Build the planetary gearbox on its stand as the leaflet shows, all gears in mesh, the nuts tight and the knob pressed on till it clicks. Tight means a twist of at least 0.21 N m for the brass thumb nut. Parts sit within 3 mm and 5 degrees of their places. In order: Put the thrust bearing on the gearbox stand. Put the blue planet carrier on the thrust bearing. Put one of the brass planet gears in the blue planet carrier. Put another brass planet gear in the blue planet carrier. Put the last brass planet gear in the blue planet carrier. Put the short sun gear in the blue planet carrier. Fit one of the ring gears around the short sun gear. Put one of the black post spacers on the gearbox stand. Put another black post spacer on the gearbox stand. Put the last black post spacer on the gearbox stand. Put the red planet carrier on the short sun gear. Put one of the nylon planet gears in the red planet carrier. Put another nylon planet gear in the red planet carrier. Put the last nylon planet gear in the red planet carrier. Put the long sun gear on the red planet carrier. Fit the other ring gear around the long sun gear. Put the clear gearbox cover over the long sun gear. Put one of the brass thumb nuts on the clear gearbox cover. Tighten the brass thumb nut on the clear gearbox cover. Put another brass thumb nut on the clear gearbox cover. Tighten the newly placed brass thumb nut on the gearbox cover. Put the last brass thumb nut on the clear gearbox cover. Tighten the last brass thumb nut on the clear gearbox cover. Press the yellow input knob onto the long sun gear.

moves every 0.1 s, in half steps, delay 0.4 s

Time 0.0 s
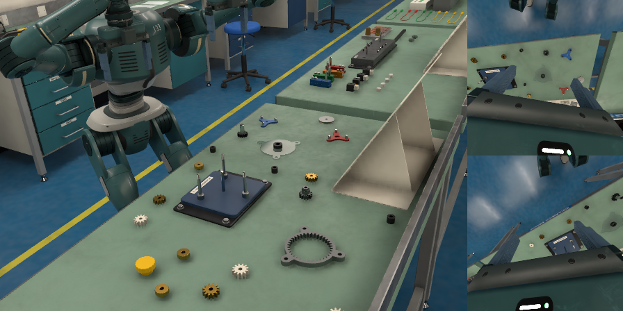C527 R425595555499600501577500564110e361573536 L492584605499600500576501565110e522564665

hold
B502498502
B506494508
B513487516
B519481524
B525476531
B529473536
B532470539
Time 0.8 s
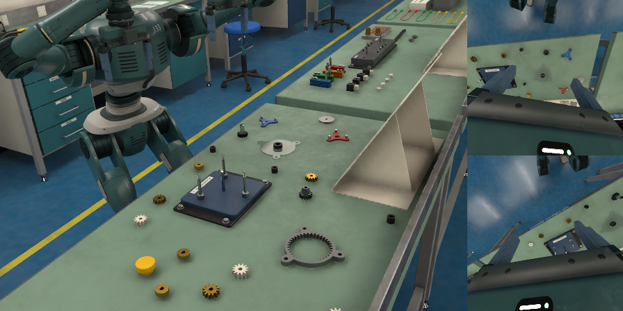C527 R427595553499600500575500566110e363573534 L493584604499600500575501566110e522564664

B534468542
B534467542
B533469541
B531471539
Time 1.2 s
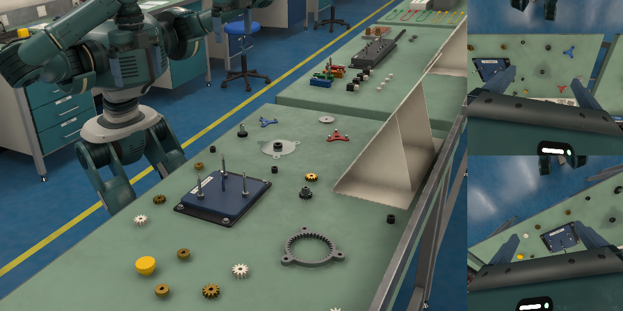C527 R436595540499600500569500573110e373573517 L497584597500600500568501573110e520564661

B528474535
B523478528
B517483522
B511489515
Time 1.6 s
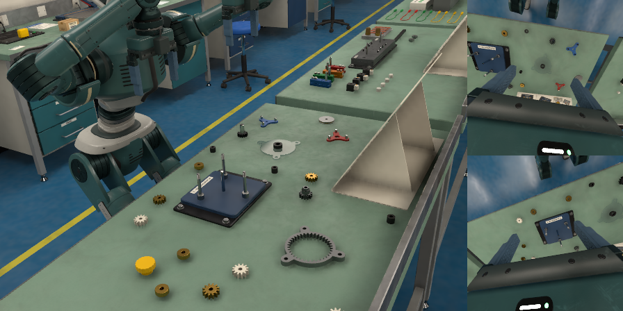C527 R450595524499600500559500581110e391573493 L503584589500600500558501581110e518564655

B505495507
hold
hold
hold
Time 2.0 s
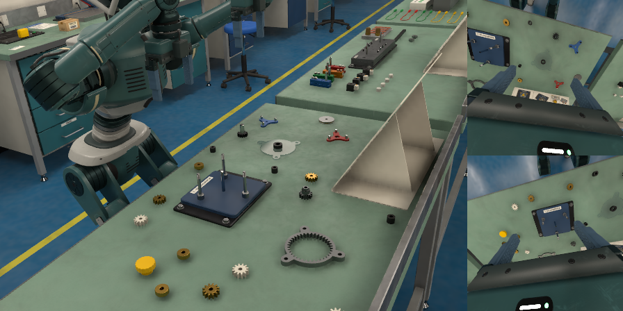C527 R460595516499600500552500586110e405573478 L508584584500600500551500586110e516564651

hold
hold
Le492486509
Le482468517
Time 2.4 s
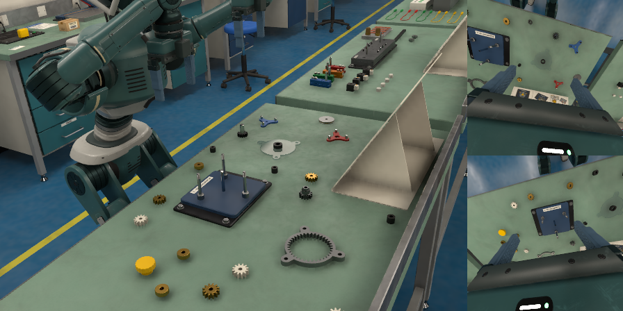C527 R461595516499600500551500586110e407573476 L508584584500600500551501586110e516564651

Le478460520
Le476458520
Le472458519
L502500502e470460517
Le469460512
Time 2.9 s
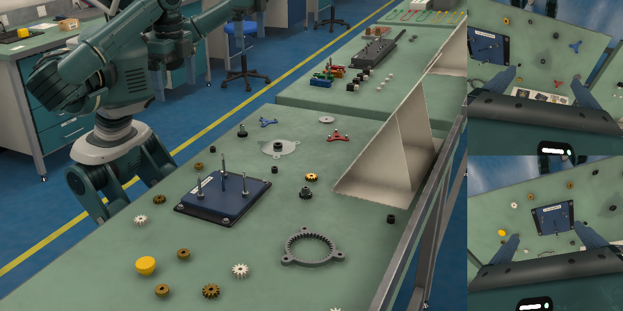C527 R461595515499600500551500586110e407573477 L508584584500600500551500586110e514561652

L500500500e467460510
Le474470507
hold
hold
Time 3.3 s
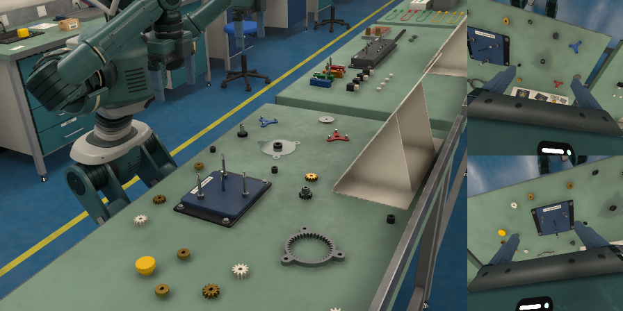C527 R461595515499600500551500586110e407573476 L508584584500600500551500586110e508552656

L513514509502496500466
L525530517502494502500
L539548528502490502500e513522527
L552560537502486502500e514530533
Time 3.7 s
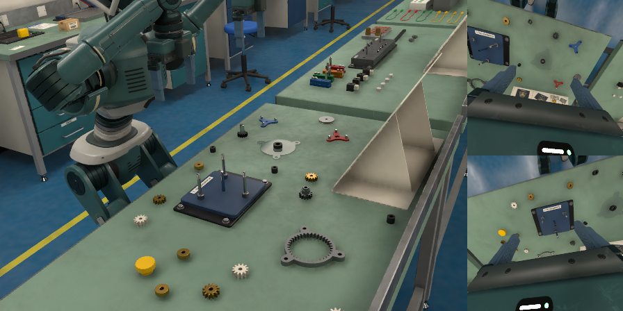C527 R461595515499600500551500586110e407573476 L508584584500600499551500586110e503546658

L559570540502486502500e518538534
L565574541502484502500e518542534
L565576543502484502500e516542532
L563574543502484502500e515540529
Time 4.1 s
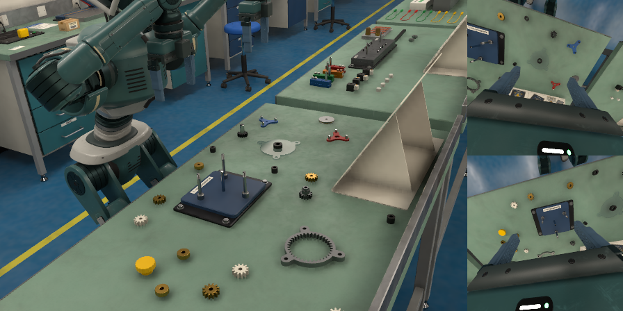C527 R461595515499600500551500586110e407573476 L513590588499600501547500588090e505549661

L563574541500484502500e513540525
L563574541500484502500e512538521
L565574543502484502500
L565574543502484502500
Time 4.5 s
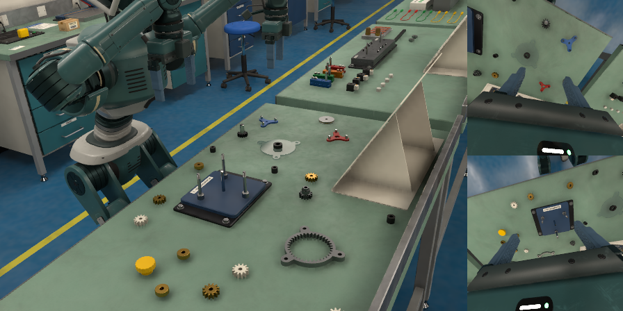C527 R461595515499600500551500586110e407573476 L527607597496600501536500593076e509558669

L563574541500484502500
L565574541500484502500e515548505
L565574541502484502500
L563574541502484502500
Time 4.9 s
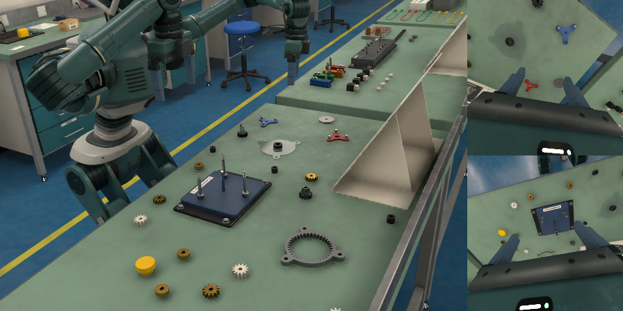C527 R461595515499600500551500586110e407573476 L542623606494600501524500597076e512567673

L554566535500486500500
L545556529500490500500
L535548521500492500500
L524542513500494500500
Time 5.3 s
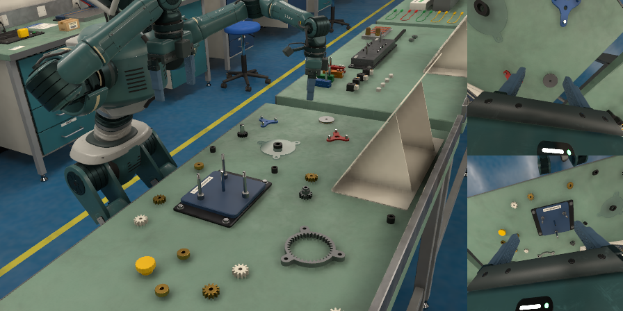C527 R461595515499600500551500586110e407573476 L556640616491600501511500599076e515577674

L513532507
L504520503
L500510500
hold
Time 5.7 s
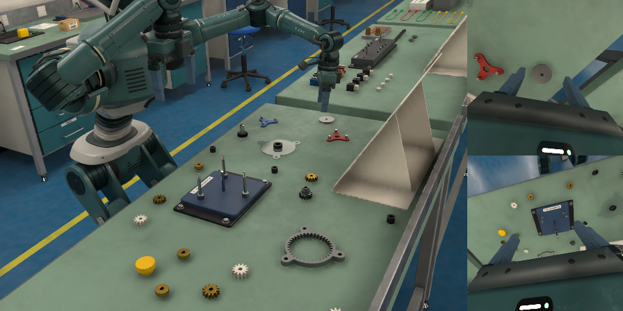C527 R461595515499600500551500586110e407573476 L567654622490599500502500600076e518583672

L500500500
hold
hold
L506506491500500500494
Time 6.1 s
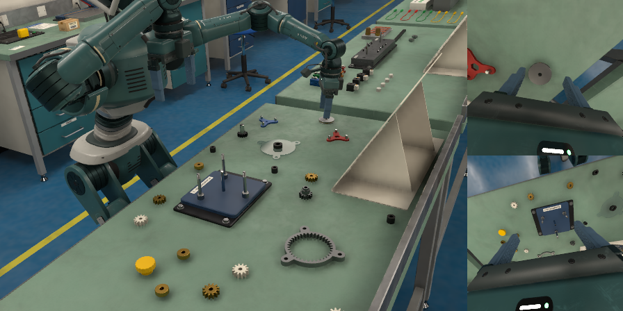C527 R461595515499600500551500586110e407573476 L568659623490599500501500600076e519586671

L509514483
L507520487
L503522494500500500494
L502520500
L500514500500500500497
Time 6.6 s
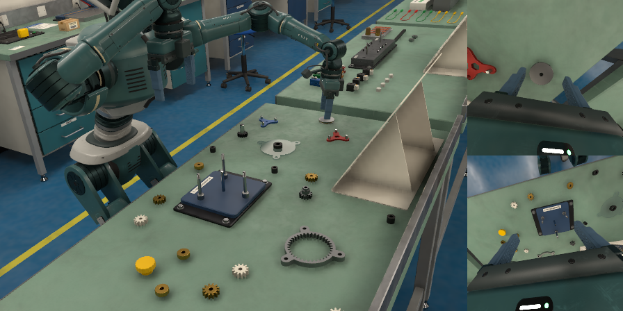C527 R461595515499600500551500586110e407573476 L569660622490599500501500600070e519586670

hold
L500502500
L500500500500500500494
hold
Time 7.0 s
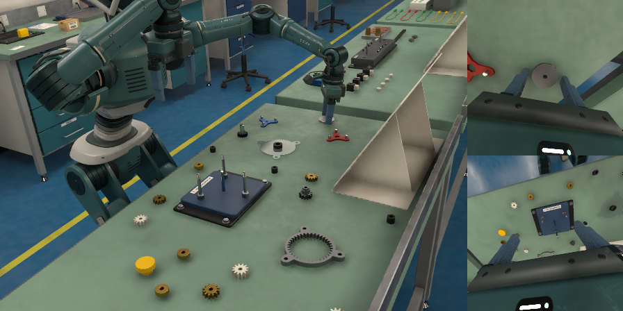C527 R461595515499600500551500586110e407573476 L570664621489599500501500600061e520588667

L500500500500500500494
hold
L500500500500500500494
hold
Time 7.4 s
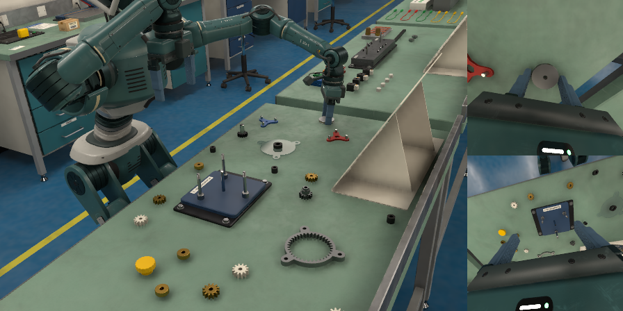C527 R461595515499600500551500586110e407573476 L570665621489599500501500600055e520588667

L500498500500500500494
L500484500
L500468500
L500456500
L500454500e495476503
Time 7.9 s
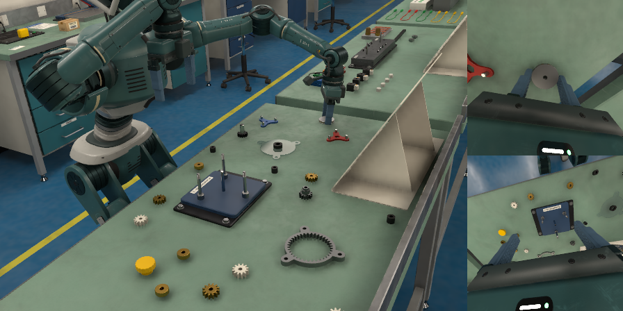C527 R461595515499600500551500586110e407573476 L570665621489599500501500600051e520588667

L500466500
L500480500
L502490500
hold
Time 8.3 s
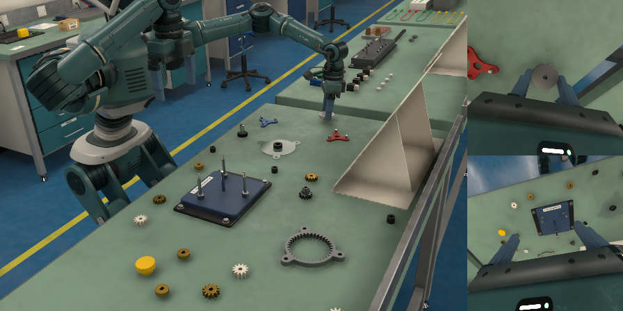C527 R461595515499600500551500586110e407573476 L570659621490599500501500600051e520586668

hold
hold
R488500508502514500500e486490499 L498480500
R474500517502530502500e469474500 L498454498
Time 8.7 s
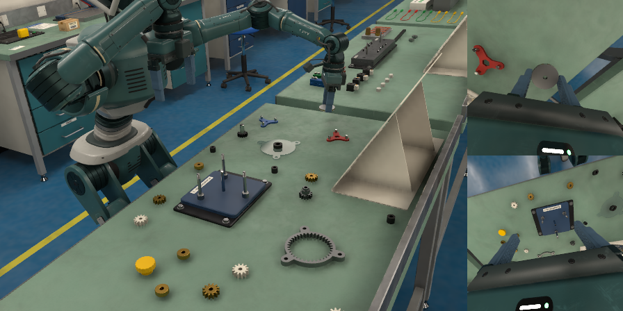C527 R461595515499600500551500586110e407573476 L570653621489599500501500600051e519583668

R458500526502548502500e452458505 L492426488500496500500
R444500534504564503500e440456506 L482416476500494500500
R440498537506574503500e442468505 L461434450500490500500
R440500537508578502500e445484501 L440462423500484500500
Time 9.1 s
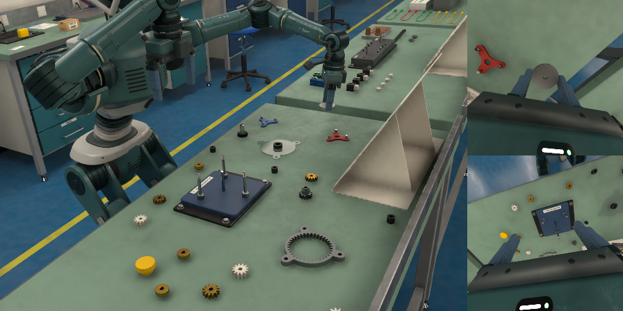C527 R460595517499600501558500582110e406572476 L570650621489599500501500600051e519583668

R440502533508578502500e447494500 L430484409500482500500
R444500524508578502500e449500500 L430496409500482500500
R450500515508578502500e443504499 L428500408500480502500
R454502505508578502500 L428500408498480502500
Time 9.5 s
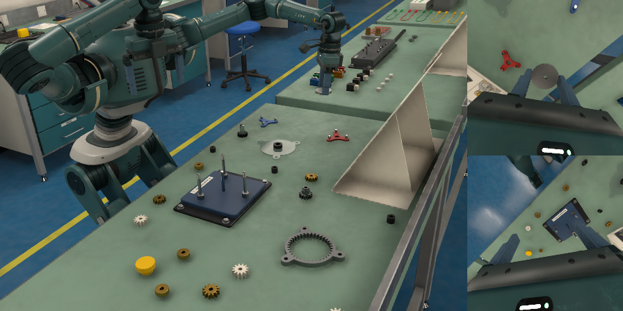C527 R447595524498600504590500544110e394564478 L563635612490599499495500600051e517576668

R458504496506578499500 L428498408498482500500
R462504484507578497500 L430498411500482500500e499480441
R469504470507578497500 L430500409500480500500e497480434
R476506459505578497500 L430500409500480500500e493484431
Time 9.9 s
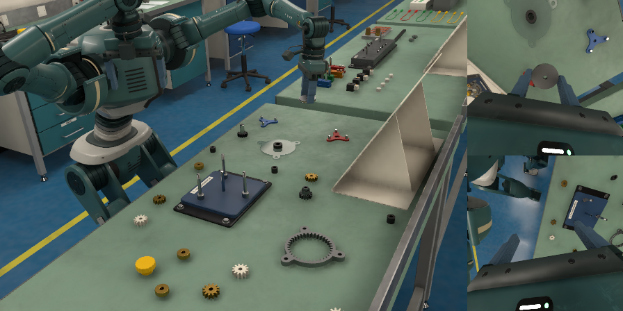C527 R436595529502600509599500485110e382564478 L548634592489599498480500598051e518572660

R482508446505578497500 L430500409500482502500e490486427
R487508432503576496500 L430498409498482500500
R488508426503576496500 L430498409498480500500
R488508426501574496500 L430498409500480500500
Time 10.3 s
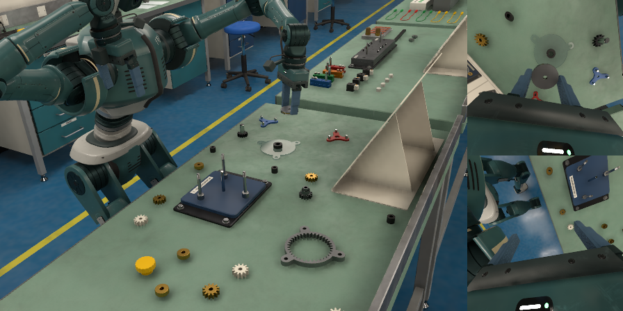C527 R428596524510599510573500431110e369570477 L532634571490599497466500594051e518568647

R490516435499566496500 L430500409500482500500e470494415
R492528446499554496500 L430500409498482500500e462492415
R495540462500538498500 L432498409498480500500
R496546477500522498500 L432498409498482500500
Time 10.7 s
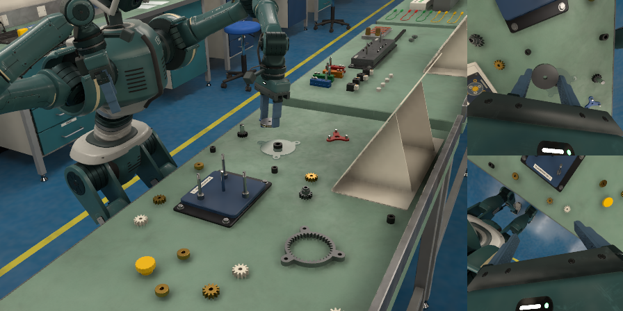C527 R425598509517598505522501402110e358581477 L516634551491599495452500588051e515565630

R498550487498512498500 L435500414498484500500
R499552494 L440502421498484498500
R500550498 L452508435498486498500
R500548500 L465516452500490500500
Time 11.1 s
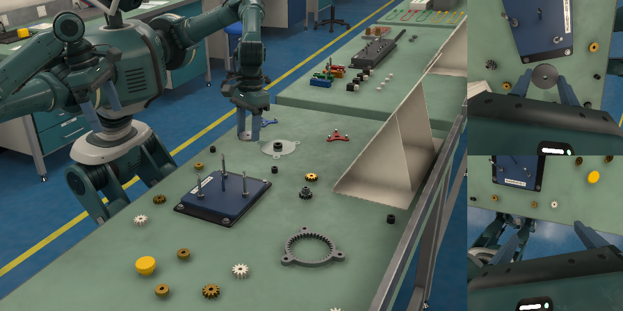C527 R423605499520598498485501401110e352590479 L500634531491599494440499580051e507564610

R500538502 L478526469500494500500
R502524502 L487534481498496500500
R502512500 L494532491
R500504500 L498522498
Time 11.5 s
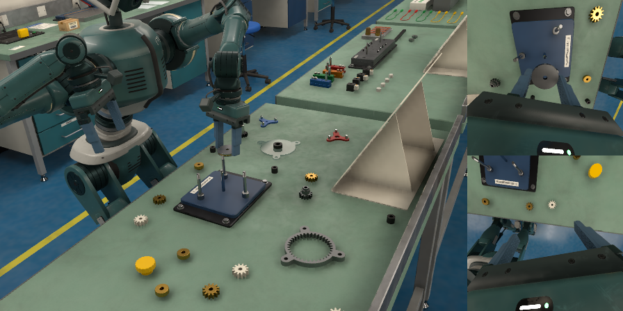C527 R423617497521598496481500402110e348597481 L487635515492599493431500573051e496568594

hold
L502502500
L502500500
hold
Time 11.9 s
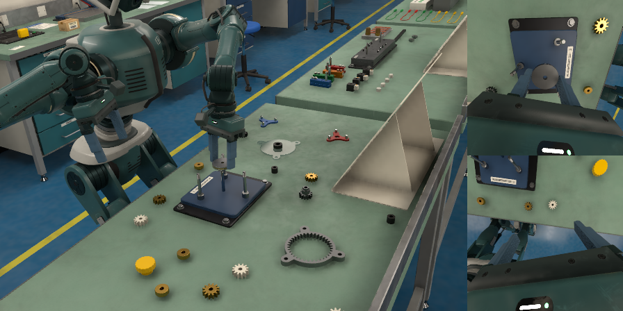C527 R423621498521598496481500402110e346599482 L484642511493599492429500571051e493573589

hold
hold
L497502495
L493506493
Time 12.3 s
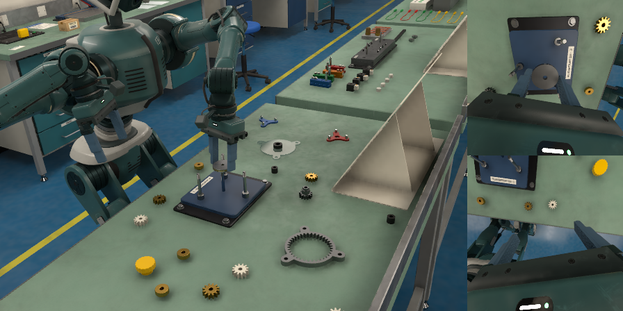C527 R423621498521598496481500402110e346599482 L485643511493599492430500571051e493574589

L495510495
L498512498
L500512500
L500510500
hold
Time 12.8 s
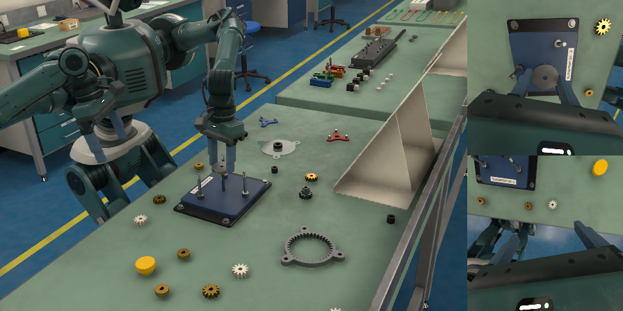C527 R423621498521598496481500402110e346599482 L484644510493599492429500571051e492574588

hold
hold
L500514500
L500530500
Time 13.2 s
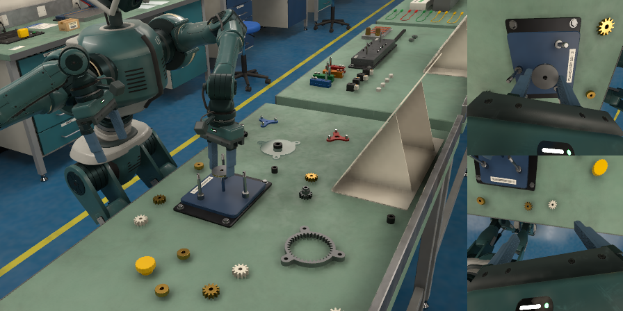C527 R423621498521598496481500402110e346599482 L484647510493599492429500571051e493576588

L498538500
L498538502
L498536502
L498532502e505526495
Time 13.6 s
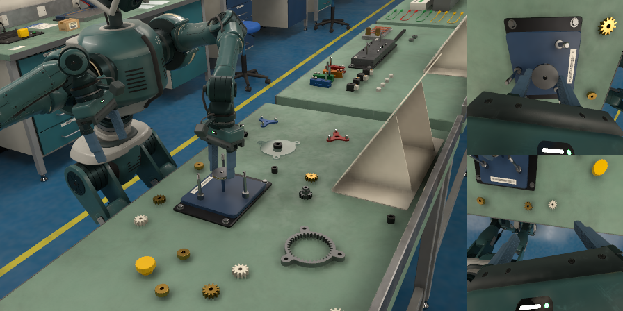C527 R423621498521598496481500402110e346599482 L484649510493599492429500571051e493576588

L498524502
L498516502
hold
hold
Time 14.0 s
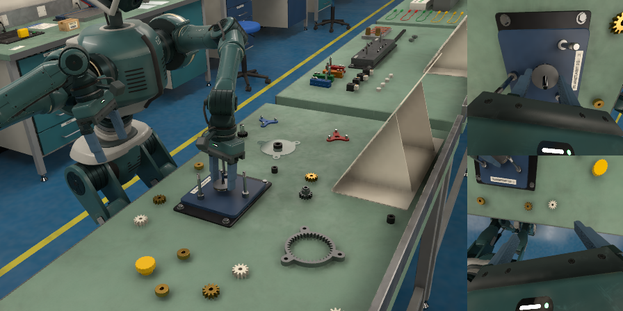C527 R423621498521598496481500402110e346599482 L484657510493599492429501571051e493581587

hold
L498504500502500500514
L498504500502500500507
hold
hold
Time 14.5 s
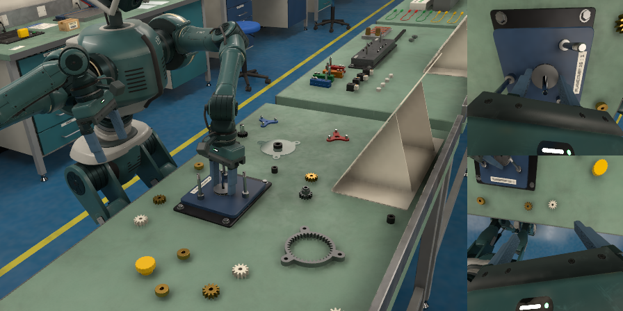C527 R423621498521598496481500402110e346599482 L484660510493599492429501571051e494584586

L500490500
L500474500
L500456500
L502442500
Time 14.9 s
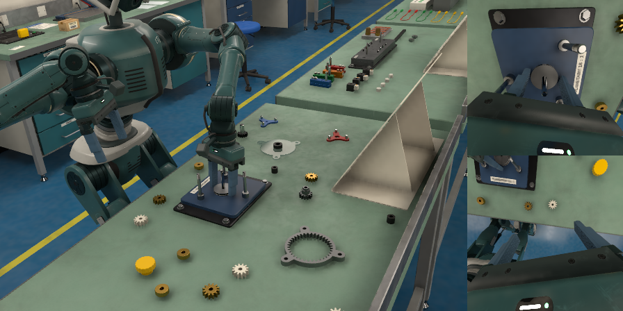C527 R423621498521598496481500402110e346599482 L484660510493599493429500571058e493584586

L502440500
L500444498
L498454498
L500470500
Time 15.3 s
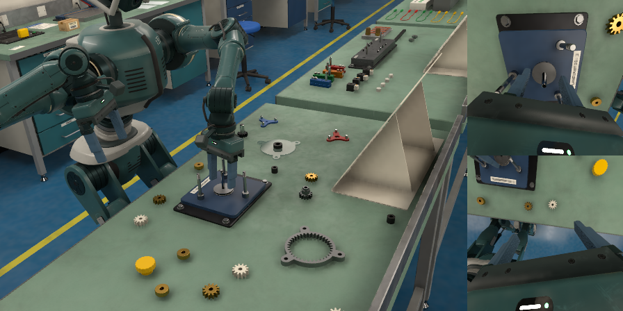C527 R423621498521598496481500402110e346599482 L483653510493599493429500571058e493581587

L502484500
L500494500
hold
hold
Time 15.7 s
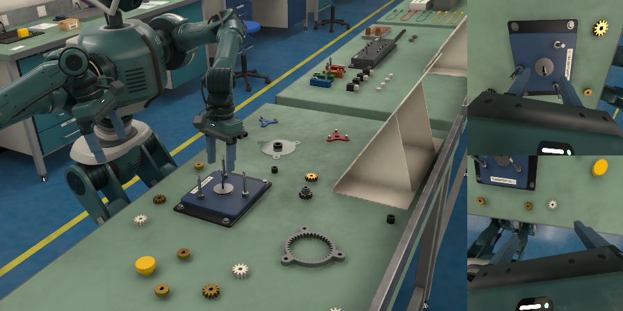C527 R423621498521598496481500402110e346599482 L484642510493599493429500571058e493575588

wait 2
L506504520500502500521
L512506543
L521508569500502500500
L525510589500504502500
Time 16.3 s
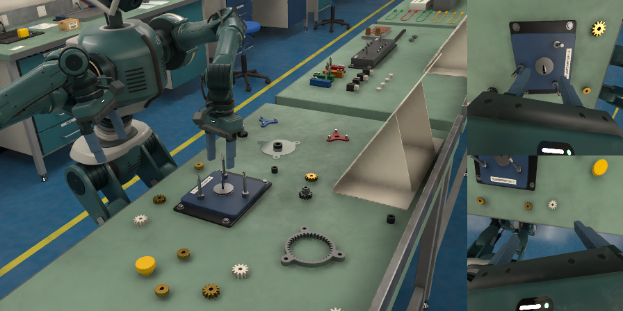C527 R423621498521598496481500402110e346599482 L484640510492599493429500571058e493574588

L527512601500506502500e554470588
L528512607e545470590
L527512609502504500500e543480594
L527514609502506502500e536488595
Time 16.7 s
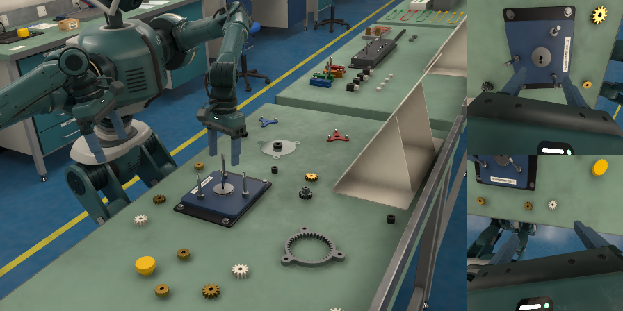C527 R423621498521598496481500402110e346599482 L486642519493599493430500572076e499571596

L530514608502506502500
L530512608502506500500
L528512607500506500500
L528514607500506500500
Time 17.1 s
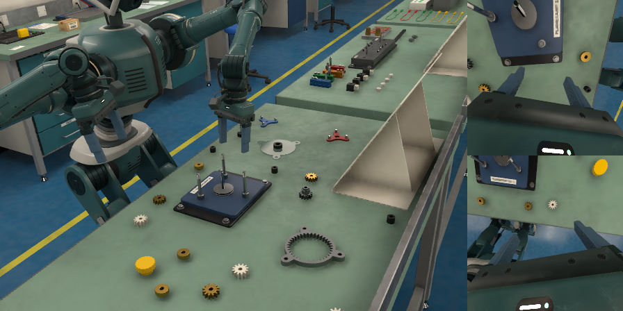C527 R423621498521598496481500402110e346599482 L493644542493599492433501574079e510565616

L530514608502506500500e504506605
L530512606e498512606
L530512606502504500500e496538615
L530514606502506500500e490560624
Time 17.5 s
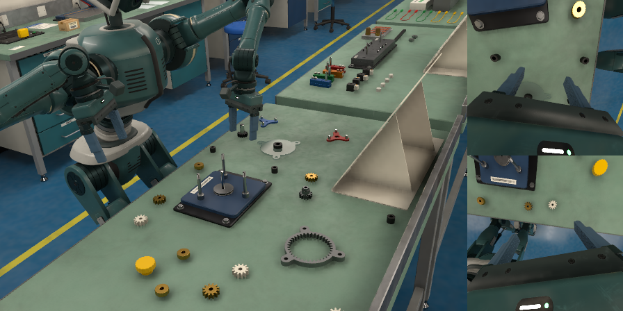C527 R423621498521598496481500402110e346600482 L499647566492599492437501577079e516565639

L530514606502506500500e476564622
L531514604500506500500e463568615
L527514599502506500500
L525514589502504500500
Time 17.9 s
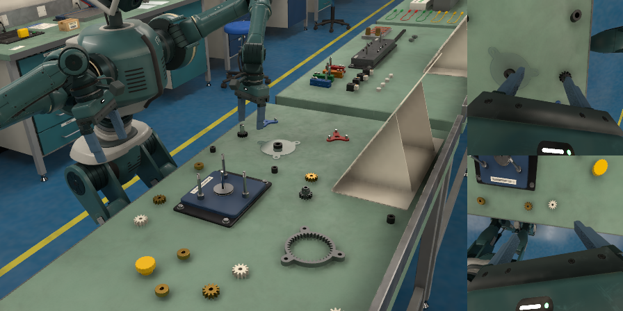C527 R423621498521598496481500402110e346599482 L506650590492599493439501579079e516569664

L521516569502504500500
L517518550e470532541
L510520531e484526521
L506518513
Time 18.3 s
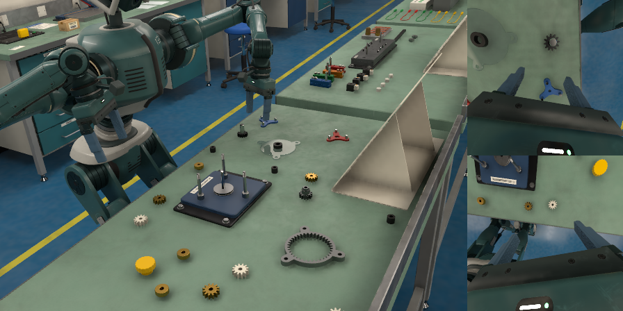C527 R423621498521598496481500402110e346599482 L513653613491599493443501582079e508583690

L501510504
hold
L500500500
hold
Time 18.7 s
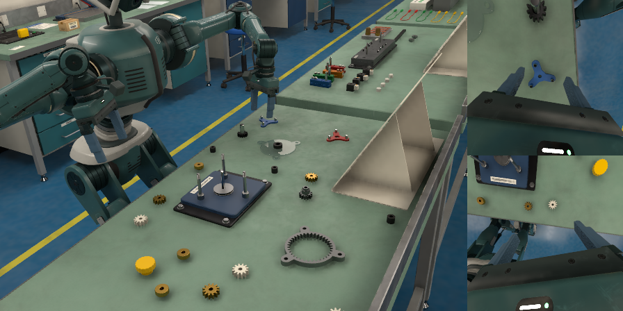C527 R423621498521598496481500402110e346599482 L516657625491599494444500583079e501591700

hold
L509504504500502498494
L517512509
L511520508500500500494
L504526503
